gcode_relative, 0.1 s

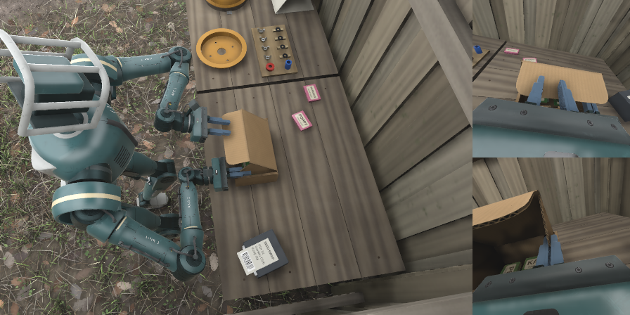R 513 -113 113, 100 -5 3, -5 -100 -2, 2. L 461 22 199, 93 -9 -35, -10 -99 -1, 28. Base. Camera 406 -508 1171, 7 39 -92, 99 -16 0

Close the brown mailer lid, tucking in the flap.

T1 G91 G1 X-0.5 Y-0.3 Z-0.3 A-0.1 B-0.2 C0.0 S40.8
